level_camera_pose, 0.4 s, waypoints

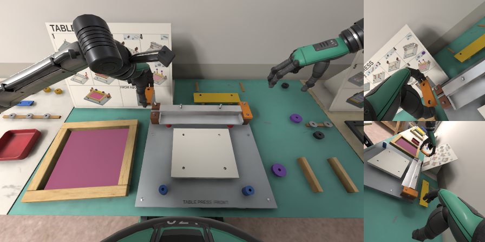R 339 281 337, 0 100 1, -97 0 26, 82, tips 15 -2 124, 24 95 125, 7 95 125, -10 40 66, -21 39 59. L -112 299 318, 0 100 0, -1 0 -100, 70, tips 15 -3 124, 24 -88 125, 7 -88 125, -10 -43 56, -22 -42 51. Base. Head 0 46. Camera 440, 0 82 57, 100 0 0
R585570334500600501403500526082t500500500i500500500m500500500r500500500l500500500 L472575330500600500499500400070t500500500i500500500m500500500r500500500l500500500 B500500500 E500500

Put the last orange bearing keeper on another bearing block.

Rr500500499 L476583329500600500498500400055t500490500i500505500m500505500
